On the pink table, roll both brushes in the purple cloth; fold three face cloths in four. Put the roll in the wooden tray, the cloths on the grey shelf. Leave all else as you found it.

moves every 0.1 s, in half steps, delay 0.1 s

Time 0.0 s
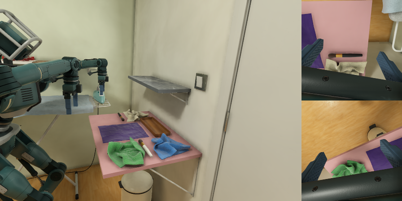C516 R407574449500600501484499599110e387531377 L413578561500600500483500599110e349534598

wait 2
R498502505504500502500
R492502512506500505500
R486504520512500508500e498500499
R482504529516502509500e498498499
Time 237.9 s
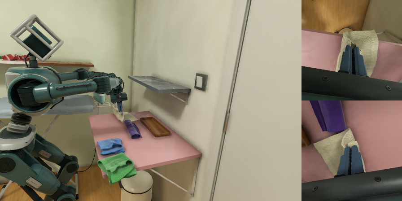C516 R450605543512599506408514462002e438545465 L430606591513599506591486539003e353554613

R514500528 L513500530 B489489499
R513500530 L512498532 B489489499
R511498529 L512498527 B489490500
R510500526 L511500525 B490491500
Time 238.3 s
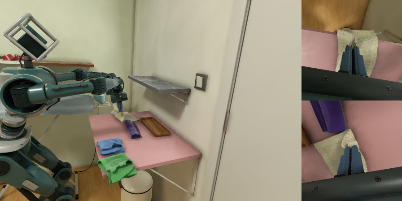C516 R450605543512599506408513463002e433546465 L431605591513599506591485539003e351554607

R511500525 L509500524 B490491500
R511500520499500497500 L510500522 B491491500
R508500517 L507500519 B493493500
R506500516 L506500516 B495495500
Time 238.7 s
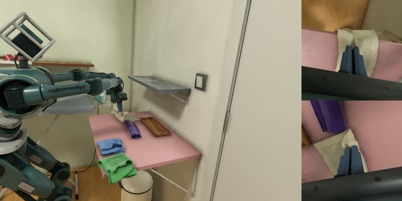C516 R450605542513599506408514463002e428547466 L430605591513599506591485539003e349554602

R505500513 L505500513 B496496500
R503500508 L504500506 B497497500
L502500501e503494499
Le503490499
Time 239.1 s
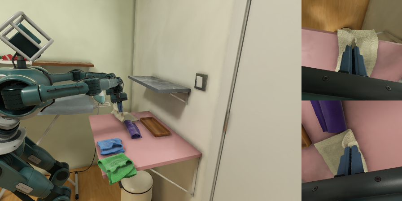C516 R450605542513599506408514463002e426548466 L430606591513599506591485539003e349554600

hold
hold
L500498500
hold
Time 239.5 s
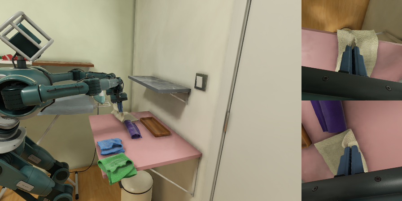C516 R450605543513599506408514463002e426548466 L430606591513599506591485539003e349553600

hold
hold
R502486495 L502486495
R507468490 L504472491
R508450486501498498500 L508452486
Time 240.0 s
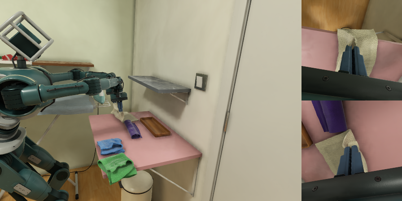C516 R451602541513599506408514463002e426546465 L431603590514599506591485539003e350552599

R509438484 L509440484501500498500
R509430484 L507432484
R507428485 L505430485
R503428488498498499500e492460494 L503430488
